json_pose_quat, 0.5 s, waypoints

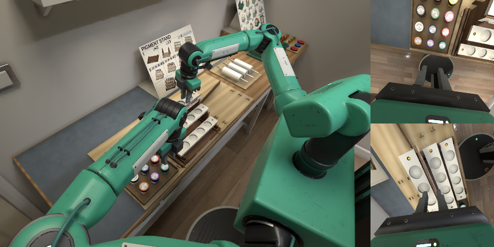R 513 -240 213, 1 0 -100, -92 40 0, 23. L 416 60 218, 0 0 -100, -19 -98 0, 30. Camera 217 407 832, 27 -62 -74, -87 -48 8
{"right": {"position": [0.513, -0.240, 0.213], "rotation": [0.003, -0.548, 0.836, -0.001], "gripper": 0.023}, "left": {"position": [0.416, 0.060, 0.218], "rotation": [0.001, -0.995, 0.098, 0.000], "gripper": 0.030}}

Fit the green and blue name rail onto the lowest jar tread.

{"right": {"position": [0.511, -0.317, 0.217], "rotation": [0.002, -0.229, 0.973, 0.000]}, "left": {"position": [0.416, 0.059, 0.218], "rotation": [0.001, -0.995, 0.098, -0.001]}}
